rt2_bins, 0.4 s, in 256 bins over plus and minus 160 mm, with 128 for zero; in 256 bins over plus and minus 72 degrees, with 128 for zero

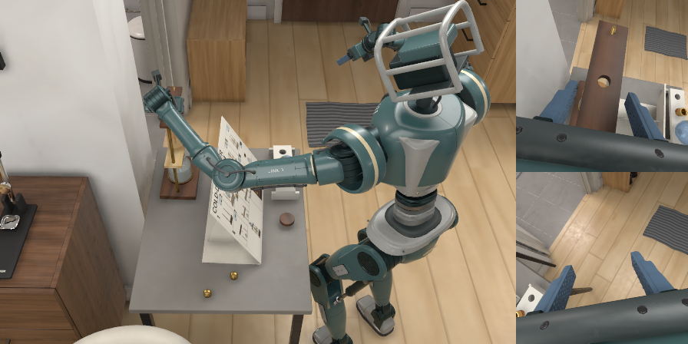R 533 -250 328, 64 5 -77, 9 -100 0, 76. L 617 446 362, 53 -41 -74, -61 -79 0, 66. Base. Camera -552 974 1450, 54 -41 -74, -59 -81 2

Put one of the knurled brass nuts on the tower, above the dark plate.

0 128 128 128 128 128 128 78 102 145 157 130 131 129 167 128 128 128
